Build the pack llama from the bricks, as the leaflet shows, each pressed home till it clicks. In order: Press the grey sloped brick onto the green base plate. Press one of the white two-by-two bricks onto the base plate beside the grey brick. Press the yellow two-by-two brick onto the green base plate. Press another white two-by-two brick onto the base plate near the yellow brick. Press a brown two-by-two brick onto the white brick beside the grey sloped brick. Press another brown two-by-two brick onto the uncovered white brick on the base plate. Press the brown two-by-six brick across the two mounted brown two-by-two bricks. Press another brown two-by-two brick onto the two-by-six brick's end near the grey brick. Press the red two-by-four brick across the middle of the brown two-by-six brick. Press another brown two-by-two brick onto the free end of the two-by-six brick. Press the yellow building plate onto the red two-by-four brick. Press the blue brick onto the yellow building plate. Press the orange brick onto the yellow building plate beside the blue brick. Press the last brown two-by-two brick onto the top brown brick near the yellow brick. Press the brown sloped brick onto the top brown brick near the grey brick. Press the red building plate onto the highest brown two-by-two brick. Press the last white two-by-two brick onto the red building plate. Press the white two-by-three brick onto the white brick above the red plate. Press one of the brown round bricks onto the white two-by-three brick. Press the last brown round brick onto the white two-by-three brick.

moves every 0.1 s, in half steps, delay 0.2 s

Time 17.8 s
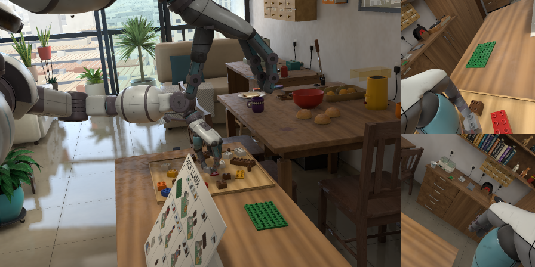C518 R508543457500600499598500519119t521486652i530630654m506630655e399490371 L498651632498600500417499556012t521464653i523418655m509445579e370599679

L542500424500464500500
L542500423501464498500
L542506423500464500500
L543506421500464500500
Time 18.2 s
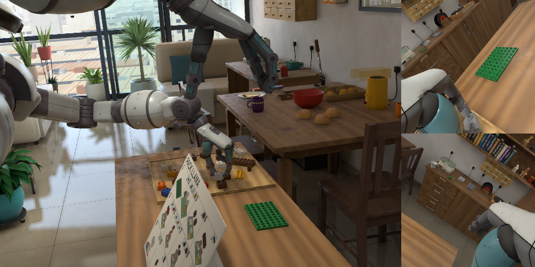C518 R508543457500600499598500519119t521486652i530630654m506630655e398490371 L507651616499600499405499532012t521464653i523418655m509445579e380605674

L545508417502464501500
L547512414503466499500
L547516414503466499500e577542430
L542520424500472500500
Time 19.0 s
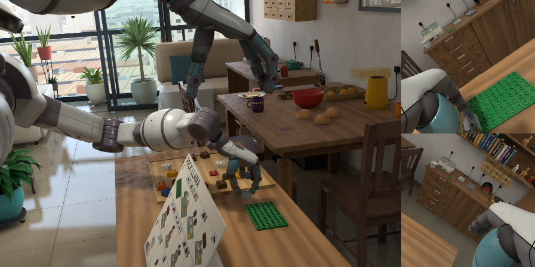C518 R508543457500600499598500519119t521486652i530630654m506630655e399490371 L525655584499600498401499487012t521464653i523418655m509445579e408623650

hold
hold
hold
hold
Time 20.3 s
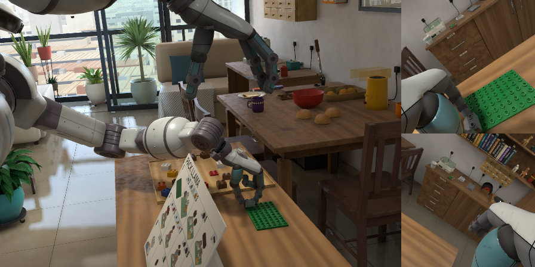C518 R508543457500600499598500519119t521486652i530630654m506630655e399491371 L526661582500600500402500483013t522464653i523418655m509444578e409626647

L501510503
L499512502
L498514499
L498518499500500500500
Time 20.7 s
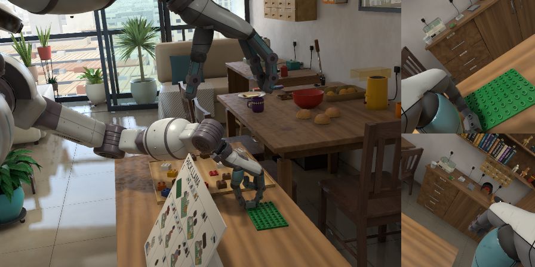C518 R507543457500600499598500519119t521486652i530630654m506630655e398490371 L527662582500600500401500483013t522464653i523419655m509444578e409626646

L497520501
L497520501
L502502501
hold
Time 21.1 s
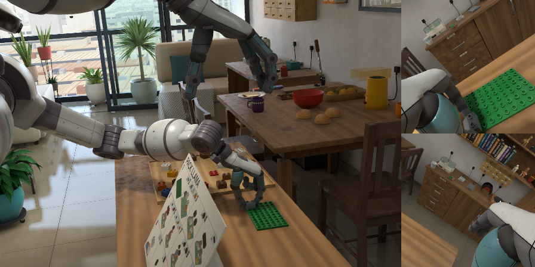C518 R507543457500600499598500519119t521486652i530630654m506630655e399490371 L527663582501600500401501483013t522464653i523419655m509444578e409626646

L502502501
hold
hold
hold
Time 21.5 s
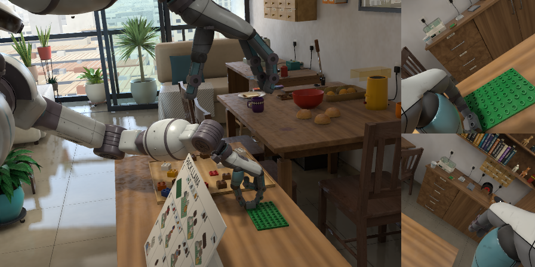C518 R508543457500600499598500519119t521486652i530630654m506630655e399491371 L527663582500600500401500483013t522464653i523418655m509444578e409627646

Lt504475492i503524492
Lt504474491i504526491
L498504499t504473491
L497508501
L497512501
L497516501
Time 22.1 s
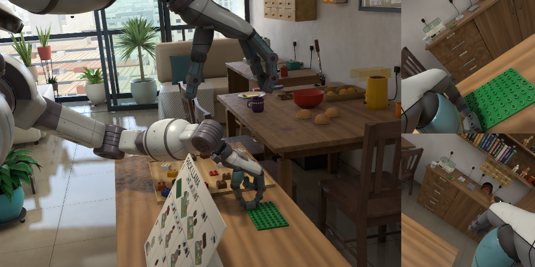C518 R508543457500600499598500519119t521486652i530630654m506630655e398491371 L527663582500600500401500483012t522464653i523419655m509444578e409627646

L497520501
L497524501
L497528501t502474491i504527491
L497532501
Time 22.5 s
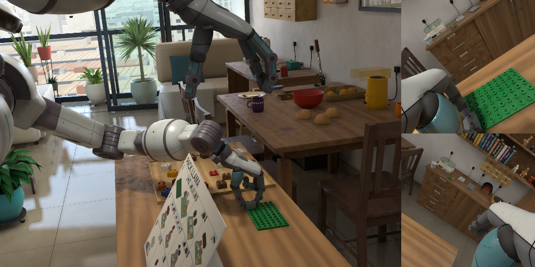C518 R507543457500600499598500519119t521486652i530630654m506630655e399490371 L527663582501600500401501483012t522464653i523418655m509444578e408627646

L502502501499500502500
R505502503
L502504501501500503500
L500502500
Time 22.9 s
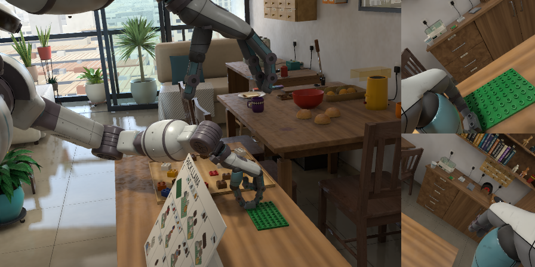C518 R507543457500600499598500519119t521486652i530630654m506630655e399491371 L527663582502600500402502483012t521464653i523418654m509444578e408627646

hold
hold
L500504500499500502500t502481495i503519495
L498502499t501494499i501505499
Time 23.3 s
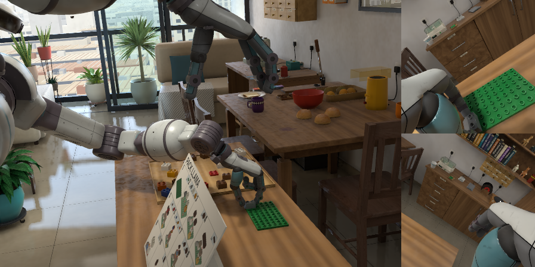C518 R507543457500600499598500519119t521486652i530630654m506630655e399491371 L527663582501600500401501483012t521464653i523419655m509444578e408627646

Lt500501500i500499500
L500502500501500503500
Lt500501500
Li500500499
Lt500503500i499497500
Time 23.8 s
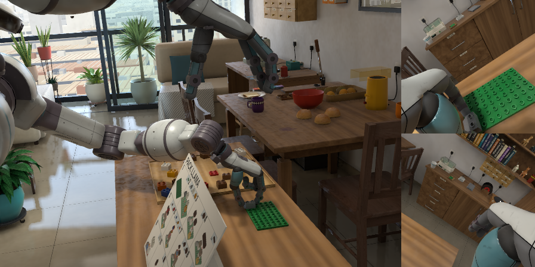C518 R508543457500600499598500519119t521486652i530630654m506630655e399491371 L526663582500600500402500483015t521466653i523416655m509444578e408627646

Lt500507500i499494500m500501505
Li499494500m500502509
Li500498500m500501510
Lt500501500m500500508
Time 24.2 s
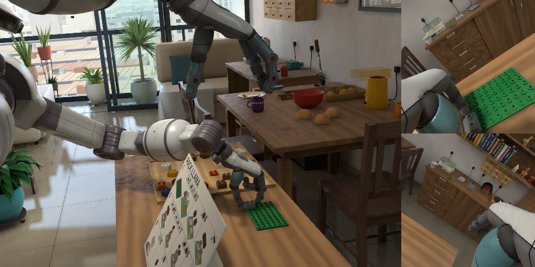C518 R508543457500600499598500519119t521486652i530630654m506630655e398491371 L527663582500600500401500483022t521471653i522412655m509445581e409627646

Lm500500505
L500498500m500500503
L500488500m500500502
L500480500
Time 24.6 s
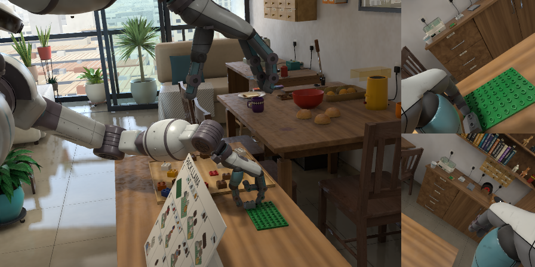C518 R508543457500600499598500519119t521486652i530630654m506630655e398491371 L527663582500600500401500483024t521473653i522411655m509446591e409627646

L501474498
L500476496
L503480495
L502490496
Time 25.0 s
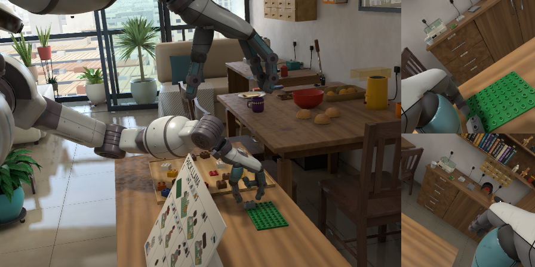C518 R508543457500600499598500519119t521486652i530630654m506630655e399491371 L527659582500600500402500483024t521473653i522411655m509446592e410626646

L501496498
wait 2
Lt501498500i500502500
Lt500495500i500504500
Li500504500
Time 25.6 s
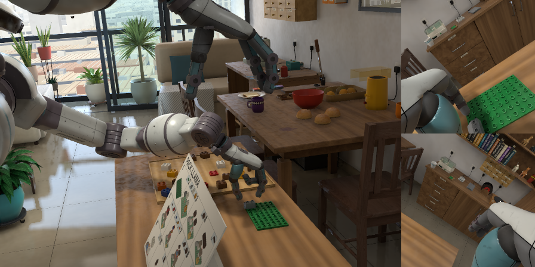C518 R508543457500600499598500519119t521486652i530630654m506630655e399491371 L527656581500600500401500483024t521473653i522411655m509446592e411625646

Lt500496500i500505500
Lt500496500i500505500
Lt500496500i500505500
Lt500496500i501505500
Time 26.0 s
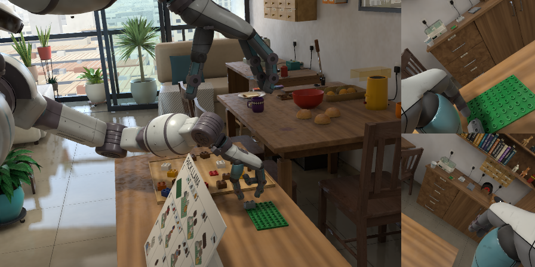C518 R508543457500600499598500519119t521486652i530630654m506630655e399491371 L527656581500600500401500483017t521468653i523416655m509446592e411625646

Lt500496500i501505500
Lt500496500i501505500
Lt500496500i500505500
Lt500496500i500505500
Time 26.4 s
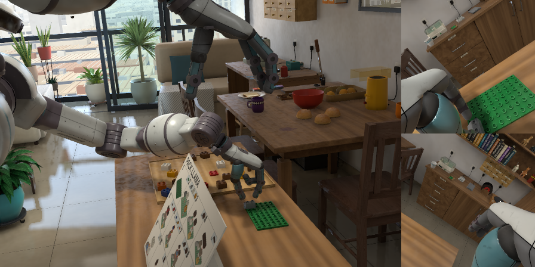C518 R508543457500600499598500519119t521486652i530630654m506630655e399491371 L527656581500600500401500483009t521463653i524423655m509446593e411625646

Lt500496500i500505500
Lt500496500i501505500
Lt500496500i501505500
Lt500495500i501505500
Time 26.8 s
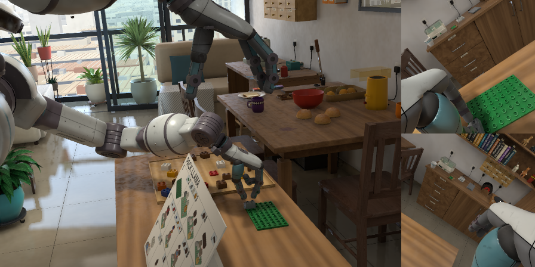C518 R508543457500600499598500519119t521486652i530630654m506630655e399491371 L527656581500600500401500483000t522458653i524429655m509446593e411625646

Lt499495500i500504500
Lt500495500i500503500
L503506499t500495500
L503510499t500497499i500504499
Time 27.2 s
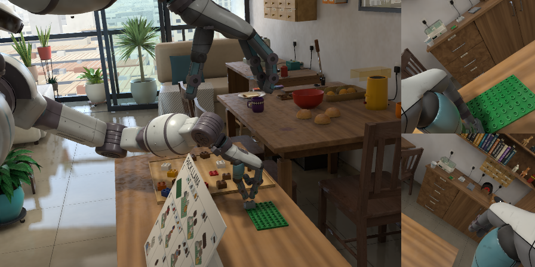C518 R508543457500600499598500519119t521486652i530630654m506630655e399491371 L527656581500600500401500483000t521453653i525434655m509446593e411625646

L500512500t500493498i501508498m500500498
L497512501498500499500t500497499i500504499m500500497
L497512501t500495499i501506498m500500497
L497516501t501492498i502510497m500500497
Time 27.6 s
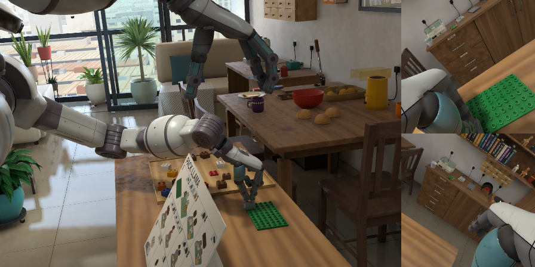C518 R508543457500600499598500519119t521486652i530630654m506630655e399491371 L527658581500600500401500483000t521451653i525435655m509446591e411626646

L497520501t501491497i502511496m500500496
L496524500t501490497i502512496m500500496
L496528500t501489496i502513495m500500496
L496532500t501488496i502514495m500500496
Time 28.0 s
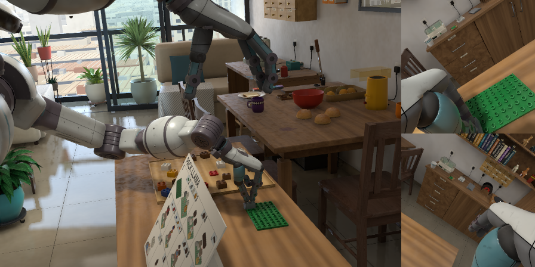C518 R507543457500600499598500519119t521486652i530630654m506630655e399490371 L527659581501600500402501483000t521451653i525434655m509446587e410626646

L496538500i503515495m500500496
L504504502500500500500
L502502501501500503500t502488496m500499497
hold
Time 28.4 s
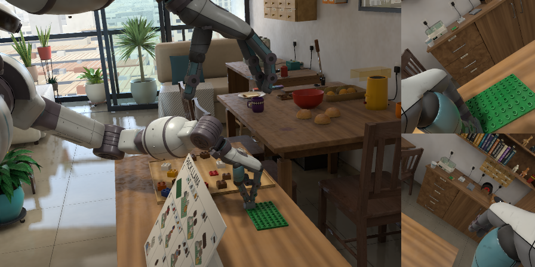C518 R507543457500600499598500519119t521486652i530630654m506630655e399490371 L527659581502600499402502483000t521450653i525434655m509446582e409627646

hold
R498500499
hold
Lm500499499
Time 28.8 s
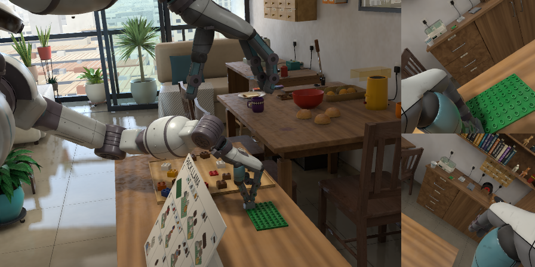C518 R508543457500600499598500519119t521486652i530630654m506630655e399491371 L527659581501600500402501483000t521452654i526437655m509445580e410627646

hold
L498496499499500502500
L498488499
L500480500
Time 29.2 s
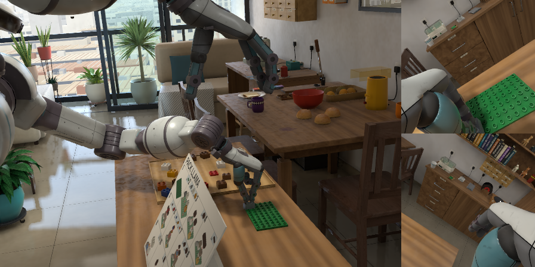C518 R508543457500600499598500519119t521486652i530630654m506630655e399491371 L527659581501600500402501483000t521452654i526437655m509444579e410627646

L500480500t501497499i499499500m500501505
L500484500i499500500m500502508
L500488500t501490497i500507497m500501508
L500492500t502486496i502513495m500500501
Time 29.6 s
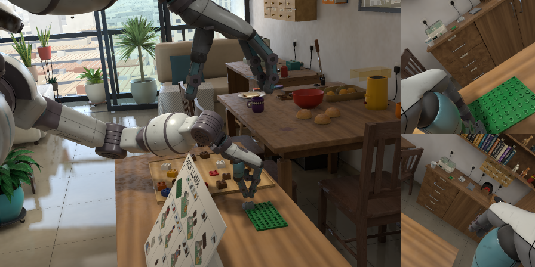C518 R508543457500600499598500519119t521486652i530630654m506630655e399491371 L527655581500600499402500483000t521451653i526435655m509445581e411626646

Lm500500496
L500500500t502488496i502512496m500500496
Lt501497499i500504499m500500496
Lt501498499i500503499m500499497
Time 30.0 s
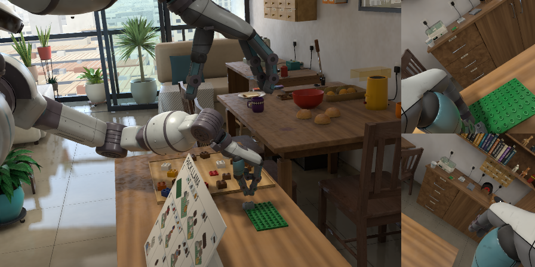C518 R508543457500600499598500519119t521486652i530630654m506630655e399491371 L527654581500600499402500483000t521449653i526435655m509445583e411625646

Lt500501500i500497501m500499500
Lt500516503i499477504m499505516
Lt499536503i503454502m498487551
Lt501548501i506447498m499450568
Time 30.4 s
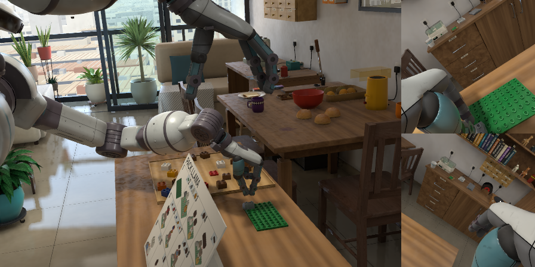C518 R508543457500600499598500519119t521486652i530630654m506630655e399491371 L527653581500600499402500483000t520451653i525432656m509445582e411625646

Lt502541498i507458495m501429552
Lt502528496i506476495m502446521
Lt500517496i504490497
Lm501485499
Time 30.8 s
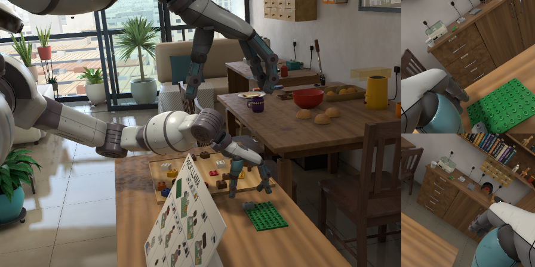C518 R508543457500600499598500519119t521486652i530630654m506630655e399491371 L527654581500600499402500483086t521497656i530380656m507403652e411625646

hold
Lt500496501i500501500m500502500
L500498509t500492501i500504500m500511500
L499496522502502501500t500489501i500507500m500513500
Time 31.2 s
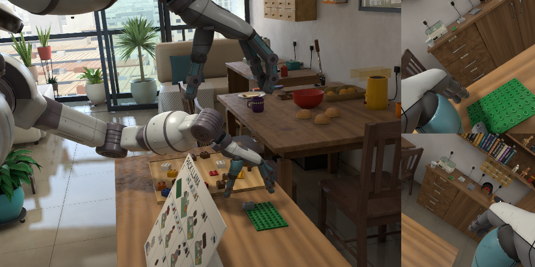C518 R508543457500600499598500519119t521486652i530630654m506630655e399491371 L527654581500600499402500483119t521514652i534372654m509371654e411625646

L498492543500508500500t500489500i500506499m500510500
L495490564500512500500t500490500i500505498m500510500e469474543
L494490585500516500500t500490500i500506499m500510500e458468553
L493490596498518499500t500489500i500508500m500511500e452464557
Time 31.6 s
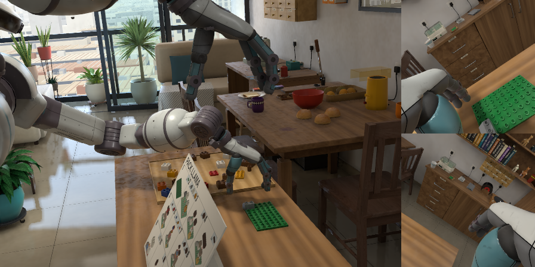C518 R508543457500600499598500519119t521486652i530630654m506630655e399491371 L526652587500600500401500486095t522500653i533383655m509386654e409624648

L491494601498520499500t500489500i500510500m500511500
L492494602500522500500t500489500i500510500m500511500
L494492603500524500500t500490500i500510500m500510500
L493494605498524499500t500491500i500510500m500505500
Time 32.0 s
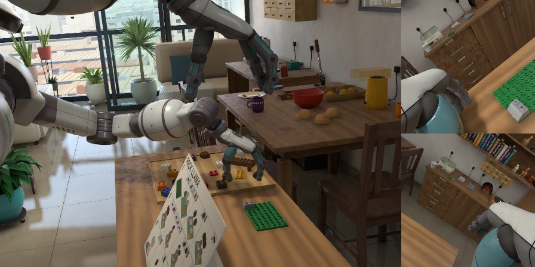C518 R508543457500600499598500519119t521486652i530630654m506630655e399491371 L525651607500600500400500500070t522487653i533393655m509400654e400617660

L491494606498524499500t500493500i500511500m500504500
L491496606500524500500t500498500i500505500
L493496605500524500500t500498500i500505500m500501500
L494496603500524500500t500498500i500502500m500502500e481470522
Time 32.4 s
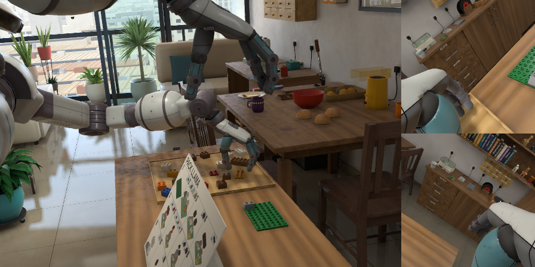C518 R508543457500600499598500519119t521486652i530630654m506630655e399491371 L523649629500600500402500518049t521477653i533406655m509408654e391610668

L493498605500524500500t500501500i500501500m500500501
L492498604500524500500t500499500i500501500m500499500
L492502604500524500500m500499500
L493502605500524500500t500499500
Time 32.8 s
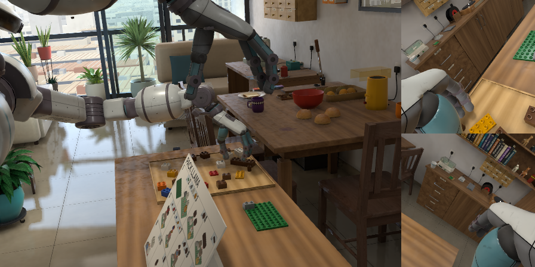C518 R508543457500600499598500519119t521486652i530630654m506630655e399491371 L522649648500600500406500533046t522476653i533409655m509410655e386604673

L493504605500524500500
L492504602502522501500
L493508600502520501500
L494512594502518501500
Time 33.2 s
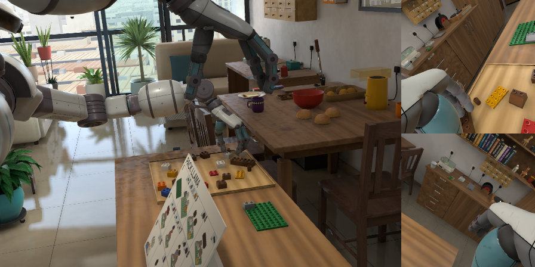C518 R508543457500600499598500519119t521486652i530630654m506630655e399491371 L520649673500600499414501551046t522475653i533409655m509409655e388602673

L495514582503516499500
L496518566503512499500e533484491
L496520542502506501500
L497518525
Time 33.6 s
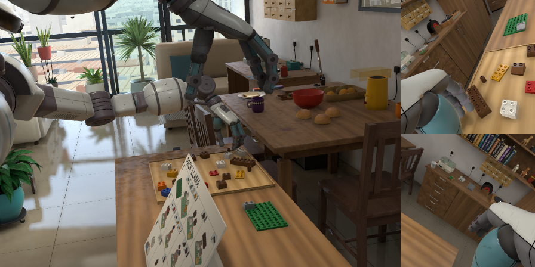C518 R508543457500600499598500519119t521486652i530630654m506630655e399490371 L518651691501600499421501561046t522475653i533409655m509409655e395600671

L499512511
L501504503
hold
hold
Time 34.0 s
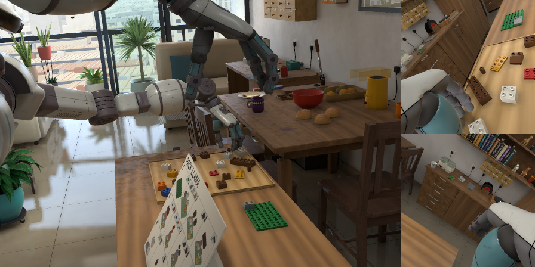C518 R508543457500600499598500519119t521486652i530630654m506630655e399490371 L518655696500600500422500562046t522475653i533409655m509409655e399599669

L498508499
L497516497
L497526497
L499532497
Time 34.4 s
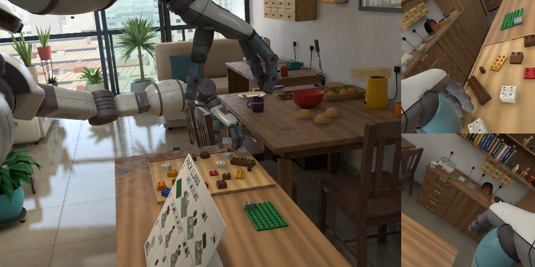C518 R508543457500600499598500519119t521486652i530630654m506630655e399490371 L518655696500600500422500562046t522475653i533409655m509409655e399599669

L498530499
L498520499
L500508500
L500502500
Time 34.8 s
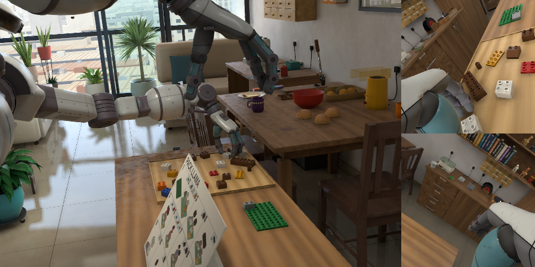C518 R508543457500600499598500519119t521486652i530630654m506630655e399490371 L517661695500600500422500562046t522475653i533409655m509409655e399602668

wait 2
Lt500498500i500502500m500502500
L500498500t500495500i500505500m500505500
Lt500495500i500505500m500505500
Lt500495500i500505500m500505500
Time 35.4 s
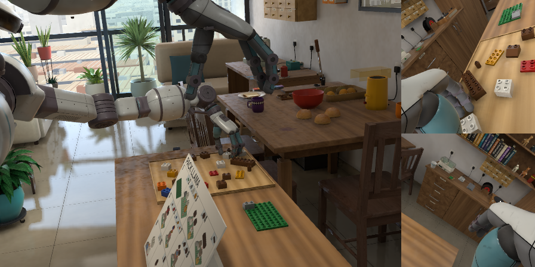C518 R508543457500600499598500519119t521486652i530630654m506630655e399490371 L517662695500600500422500562045t522475653i533410655m509409655e399602668

Lt500496500i500505500m500505500
Lt500496500i500505500m500505500
Lt500495500i500506500m500505500
Lt499500500i500501500m500505500
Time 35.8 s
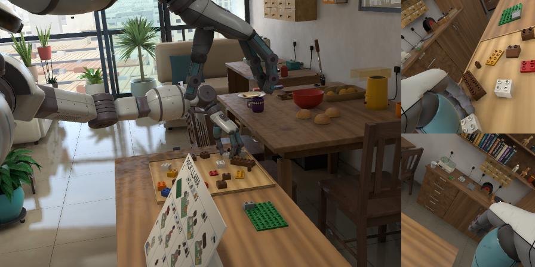C518 R508543457500600499598500519119t521486652i530630654m506630655e399490371 L517662695500600500422500562034t522470653i533416655m509415655e398602668

Lt500494499i500503499m500502499
Lt501484496i499507498m500506497
Lt502473492i499512496m499510495
Lt503473491i498513496m499512495
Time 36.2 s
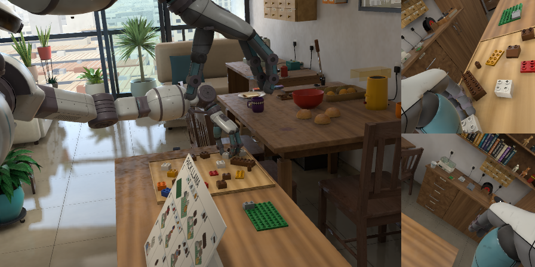C518 R508543457500600499598500519119t521486652i530630654m506630655e399490371 L517662695500600500422500562028t522468654i534420655m509419655e399602668

L500498500t503473491i498514496m499513495
L500486500
L501470498
L505448480500494500500
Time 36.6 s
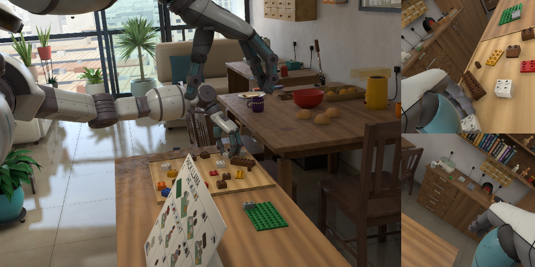C518 R508543457500600499598500519119t521486652i530630654m506630655e399490371 L517662695500600500422500562026t522466653i533420655m509419654e398602668

L507434457500488500500
L510436425500484500500
L513446405500482500500e465492519
L515464390499480502500e472496513
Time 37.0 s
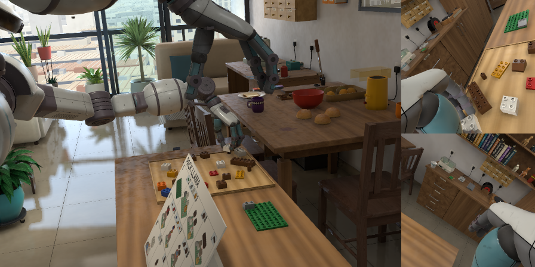C518 R508543457500600499598500519119t521486652i530630654m506630655e399490371 L518650690500600501418500558026t522465653i533420655m509419654e395600671

L519472388498478499500e481500507
L519484383498476499500e491508500
L520486386498476499500e499508497
L516494384498476499500
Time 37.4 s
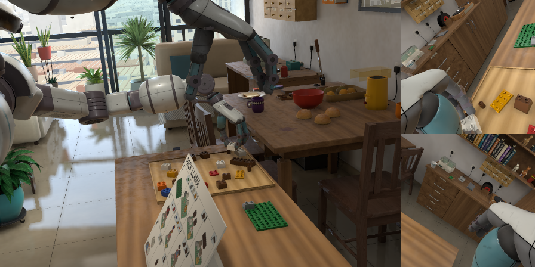C518 R508543457500600499598500519119t521486652i530630654m506630655e399490371 L522643667500600501410499545026t522465653i533420655m509419654e389599674

L519494383498476499500
L519498383498476499500
L519502383500476500500
L519506383500476500500
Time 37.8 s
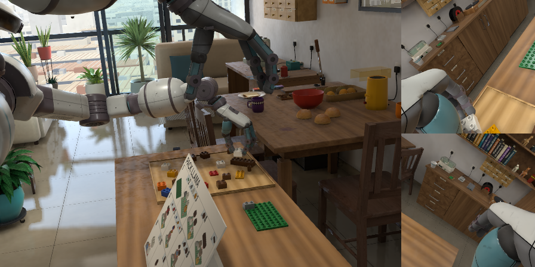C518 R508543457500600499598500519119t521486652i530630654m506630655e399490371 L526641643500600501404500528026t522465653i533420655m509419654e390602672

L519508383500476500500
L519512383500476500500e552526458
L519514383500476500500
L518516385500478500500
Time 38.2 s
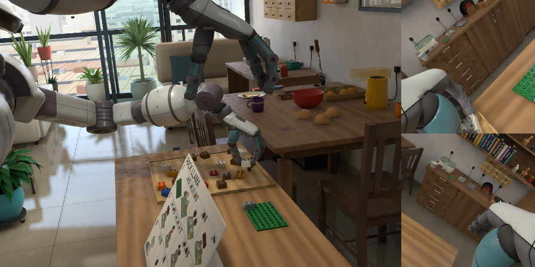C518 R508543457500600499598500519119t521486652i530630654m506630655e399490371 L530643618500600500401500511026t522465653i533420655m509419654e399607666

L518518385500478500500
L519522388500480500500
L518528389500482500500e556530431
L515532406500486500500e546526438
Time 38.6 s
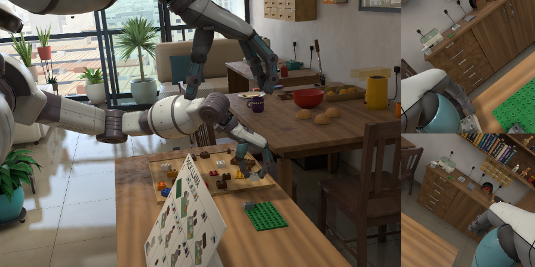C518 R508543457500600499598500519119t521486652i530630654m506630655e399490371 L534646594500600500400500494026t522465653i533420655m509419654e410614654

L510532425500490500500e535524448
L506530454500494500500e520520467
L502524477
hold
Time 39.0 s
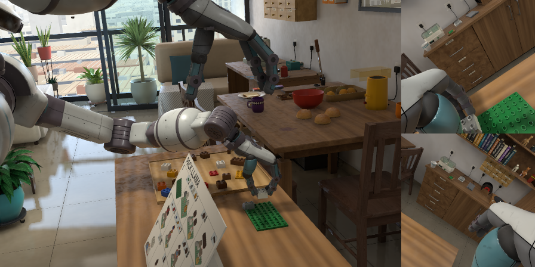C518 R508543457500600499598500519119t521486652i530630654m506630655e399490371 L536652577499600500401499485026t522465653i533420655m509419654e420620642

L500504500500500500500
L500500500
hold
hold
